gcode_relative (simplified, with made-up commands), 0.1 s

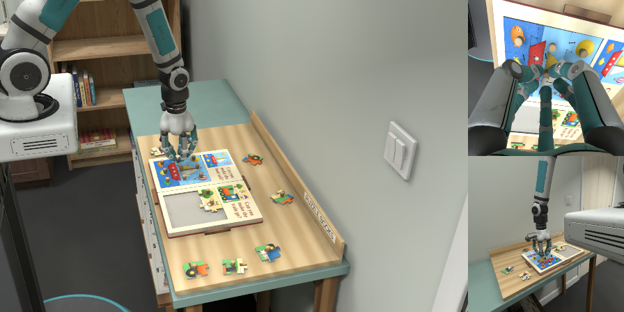R 438 116 88, 1 -1 -100, 74 -67 1, 22, tips 0 -19 147, 18 -6 146, 11 16 147, -11 15 147, -18 -6 147. Base. Camera 228 -1215 911, 24 82 -53, 96 -27 1

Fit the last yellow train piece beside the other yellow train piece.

G91 G1 X-6.9 Y27.3 Z0.2 A0.0 B0.0 C0.0 S22.3
